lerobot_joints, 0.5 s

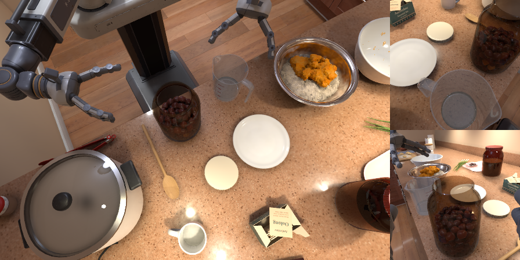R joints 37 92 53 80 -98 0, 546 -247 260, 49 86 -17, 87 -49 0, 126, tips 0 -75 146, 12 74 147, -12 74 147. L joints 15 103 18 47 -78 25, 591 131 238, 52 -60 -60, -76 -65 -1, 126, tips 0 89 136, 12 -88 137, -12 -88 137. Torso joints 689. Camera 907 -177 749, -30 13 -94, 49 87 -3
{"right_j1.pos": 37.2, "right_j2.pos": 91.6, "right_j3.pos": 53.0, "right_j4.pos": 80.4, "right_j5.pos": -97.7, "right_j6.pos": 0.4, "right_grip.pos": 100, "right_thumb_x.pos": 0.0, "right_thumb_y.pos": -74.9, "right_thumb_z.pos": 145.6, "right_index_x.pos": 11.5, "right_index_y.pos": 73.7, "right_index_z.pos": 146.7, "right_middle_x.pos": -11.5, "right_middle_y.pos": 73.7, "right_middle_z.pos": 146.7, "left_j1.pos": 14.8, "left_j2.pos": 102.8, "left_j3.pos": 18.3, "left_j4.pos": 47.2, "left_j5.pos": -78.0, "left_j6.pos": 25.5, "left_grip.pos": 100, "left_thumb_x.pos": 0.0, "left_thumb_y.pos": 89.0, "left_thumb_z.pos": 136.4, "left_index_x.pos": 11.5, "left_index_y.pos": -88.0, "left_index_z.pos": 137.2, "left_middle_x.pos": -11.5, "left_middle_y.pos": -88.0, "left_middle_z.pos": 137.2, "t1.pos": 689.3}

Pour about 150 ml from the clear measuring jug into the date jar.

{"right_j1.pos": 37.5, "right_j2.pos": 91.5, "right_j3.pos": 56.2, "right_j4.pos": 79.8, "right_j5.pos": -99.1, "right_j6.pos": -0.5, "right_grip.pos": 100, "right_thumb_x.pos": 0.0, "right_thumb_y.pos": -74.9, "right_thumb_z.pos": 145.6, "right_index_x.pos": 11.5, "right_index_y.pos": 73.6, "right_index_z.pos": 146.8, "right_middle_x.pos": -11.5, "right_middle_y.pos": 73.6, "right_middle_z.pos": 146.8, "left_j1.pos": 12.6, "left_j2.pos": 103.1, "left_j3.pos": 18.2, "left_j4.pos": 42.8, "left_j5.pos": -80.4, "left_j6.pos": 27.0, "left_grip.pos": 100, "left_thumb_x.pos": 0.0, "left_thumb_y.pos": 91.8, "left_thumb_z.pos": 134.6, "left_index_x.pos": 11.5, "left_index_y.pos": -90.6, "left_index_z.pos": 135.7, "left_middle_x.pos": -11.5, "left_middle_y.pos": -90.6, "left_middle_z.pos": 135.7, "t1.pos": 689.3}
